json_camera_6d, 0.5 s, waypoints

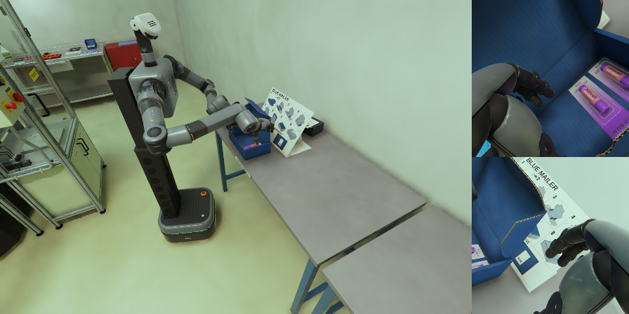R 129 -109 1074, 20 59 78, 55 -73 41, 75, tips 16 1 124, 28 92 125, 6 93 125, -17 93 121. L 30 -174 1356, 5 77 64, -98 17 -13, 87, tips 17 5 124, 28 -99 125, 6 -98 125, -17 -99 121. Base. Camera 1737, -5 -76 -64
{"right": {"position": [0.129, -0.109, 1.074], "rotation": [-0.813, -0.343, 0.471, 0.546, -0.731, 0.409], "gripper": 0.075, "thumb": [0.016, 0.001, 0.124], "index": [0.028, 0.092, 0.125], "middle": [0.006, 0.093, 0.125], "ring": [-0.017, 0.093, 0.121]}, "left": {"position": [0.030, -0.174, 1.356], "rotation": [0.207, 0.619, -0.758, -0.977, 0.173, -0.125], "gripper": 0.087, "thumb": [0.017, 0.005, 0.124], "index": [0.028, -0.099, 0.125], "middle": [0.006, -0.098, 0.125], "ring": [-0.017, -0.099, 0.121]}, "base": [0.000, 0.000, 0.000]}

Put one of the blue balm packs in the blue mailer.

{"right": {"position": [0.128, -0.108, 1.073], "rotation": [-0.812, -0.343, 0.472, 0.546, -0.731, 0.409], "gripper": 0.075, "thumb": [0.016, 0.001, 0.124], "index": [0.027, 0.092, 0.124], "middle": [0.006, 0.093, 0.125], "ring": [-0.016, 0.093, 0.121]}, "left": {"position": [-0.041, -0.232, 1.425], "rotation": [-0.130, 0.644, -0.754, -0.990, -0.049, 0.129], "gripper": 0.087, "thumb": [0.017, 0.005, 0.124], "index": [0.028, -0.098, 0.125], "middle": [0.006, -0.098, 0.125], "ring": [-0.018, -0.098, 0.121]}, "base": [0.000, 0.000, 0.000]}
